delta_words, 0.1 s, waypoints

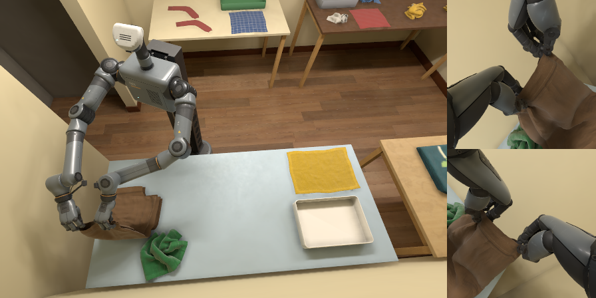R -667 1041 154, 5 92 -38, 38 -37 -85, 0, tips 16 46 121, 24 54 124, 6 54 123, -13 49 121. L -553 1070 161, 5 93 -37, 24 35 91, 1, tips 14 -35 124, 24 -51 125, 6 -55 127, -13 -48 121. Base. Camera 1329, 0 88 47, 100 0 0

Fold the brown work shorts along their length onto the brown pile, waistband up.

R right 2 up 7 tipaway 0t505523488i498483492m500494497r500500500 L right 3 up 7 tipaway 1 close 1t507465483i498522489m500515492r500500500 B500500500
